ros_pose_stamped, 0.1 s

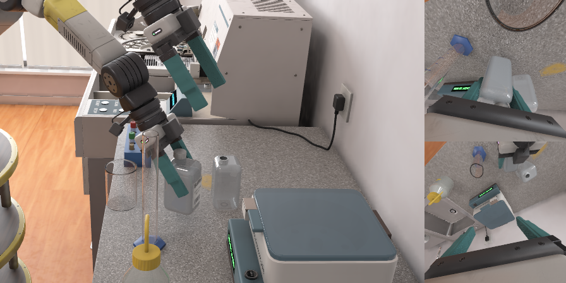R 749 -403 345, 54 -20 -82, 34 94 0, 110. L 728 -288 93, 51 -25 -82, 44 90 0, 59. Camera 667 -1290 672, 10 90 -43, 100 -8 6
right_pose: {position: {x: 0.7487, y: -0.4033, z: 0.3454}, orientation: {x: 0.165, y: 0.939, z: -0.052, w: 0.297}}
right_gripper: {position: 0.1096}
left_pose: {position: {x: 0.7277, y: -0.2876, z: 0.0931}, orientation: {x: 0.218, y: 0.929, z: -0.067, w: 0.291}}
left_gripper: {position: 0.0588}

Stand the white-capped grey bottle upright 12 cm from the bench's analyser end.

left_pose: {position: {x: 0.7272, y: -0.2873, z: 0.1029}, orientation: {x: 0.218, y: 0.929, z: -0.067, w: 0.292}}
left_gripper: {position: 0.0540}
